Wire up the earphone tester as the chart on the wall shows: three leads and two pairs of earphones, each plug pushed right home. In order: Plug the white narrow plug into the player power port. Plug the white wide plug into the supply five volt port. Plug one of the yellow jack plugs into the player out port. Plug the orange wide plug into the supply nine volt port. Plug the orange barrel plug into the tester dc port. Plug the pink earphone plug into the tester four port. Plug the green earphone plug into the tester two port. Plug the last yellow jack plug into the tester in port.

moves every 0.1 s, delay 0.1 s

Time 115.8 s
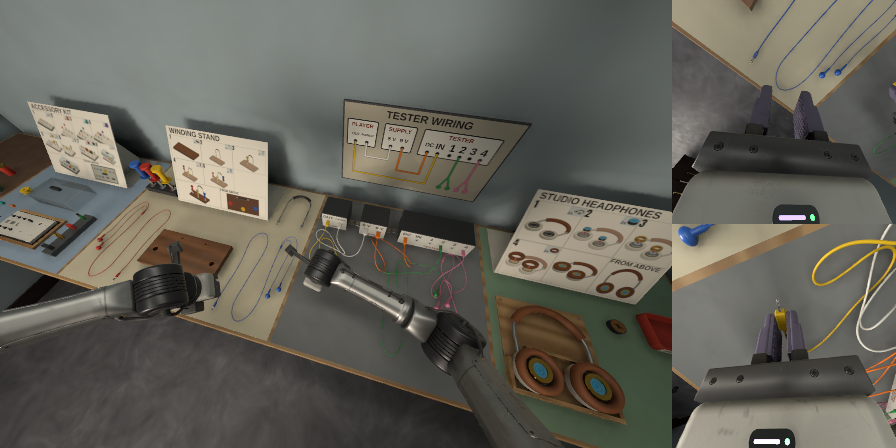C554 R483670324482594528546483587010e562635270 L419641301493595531597499526030e356572244 E500554

R535498516493529507500
R548499513491526504500
R556499510491524503500
R559499508490523502500
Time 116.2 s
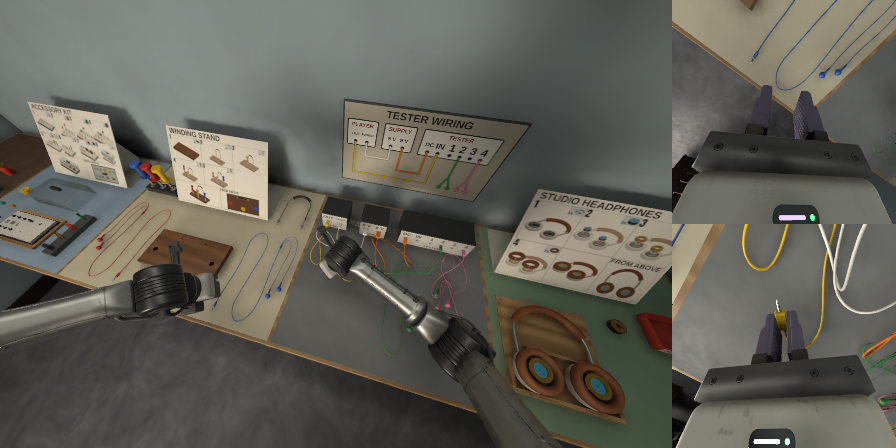C554 R502669331485596525582498558010e570638266 L419641301493595531597499526030e356572244 E500554

R561500507490523501500
R561500507490523500500
R561500507491523499500
R561500507491524499500
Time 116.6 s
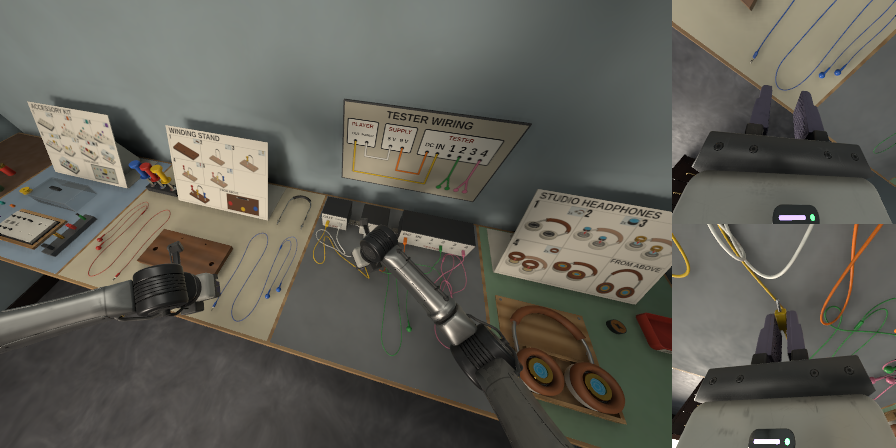C554 R525669334490598516595505531010e579638264 L419641301493595531597499526030e356572244 E500554

R561499507492524498500
R561499507492523498500
R558500508493522498500e521490500
R554501510493521497500
